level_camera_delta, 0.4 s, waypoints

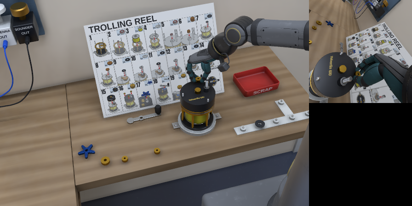R 93 694 795, 2 100 1, -87 1 49, 10, tips 13 28 104, 20 50 105, 5 51 104. Base. Camera 1658, -4 70 71, 100 6 0

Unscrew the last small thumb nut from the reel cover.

R500500501498387501490t500512496i498494497m501495498 B500500500
